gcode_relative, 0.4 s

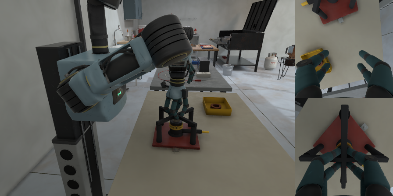R 345 24 106, 0 0 -100, 69 72 0, 10, tips 19 -13 131, 19 14 131, -19 13 131, -19 -13 131. L 372 249 195, -1 0 -100, -94 34 0, 70, tips 18 43 131, 19 -43 131, -19 -43 131, -19 43 131. Base. Camera 328 -699 474, -13 92 -38, 99 13 -2

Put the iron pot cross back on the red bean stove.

T1 G91 G1 X0.6 Y-0.9 Z21.7 A0.0 B0.0 C0.0 S73.0
T1 M100 (thumb) 0.1 -34.9 0.4
T1 M100 (index) 0.0 34.5 0.4
T1 M100 (middle) 0.0 34.8 0.4
T1 M100 (ring) 0.0 -34.8 0.4
